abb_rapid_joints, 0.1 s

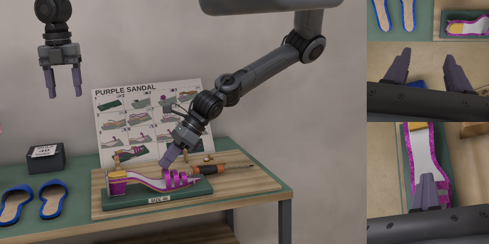R joints 22 39 -75 103 -12 -30 -139, 374 -25 102, 38 54 -75, 82 -57 0, 0. L joints 104 30 -117 96 -69 9 -70, 510 175 335, 1 -1 -100, -71 -71 0, 56. Torso joints 664. Base. Camera -415 716 504, 67 -70 -25, -74 -67 -7
T_ROB_R: MoveAbsJ [21.7,39.4,-74.5,102.7,-11.8,-30.0,-138.7], vmax, fine, tool0;
T_ROB_R: g_MoveTo 0.0;
T_ROB_L: MoveAbsJ [103.5,30.1,-116.8,96.3,-68.5,9.2,-69.7], vmax, fine, tool0;
T_ROB_L: g_MoveTo 55.9;
Set_torso [664.3];
Set_base [0.0,0.0,0.0];

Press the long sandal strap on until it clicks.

T_ROB_R: MoveAbsJ [21.1,38.8,-75.2,100.6,-11.6,-29.8,-139.2], vmax, fine, tool0;
T_ROB_R: g_MoveTo 0.3;
T_ROB_L: MoveAbsJ [103.6,30.2,-116.7,96.7,-68.6,9.3,-69.6], vmax, fine, tool0;
Set_torso [662.9];
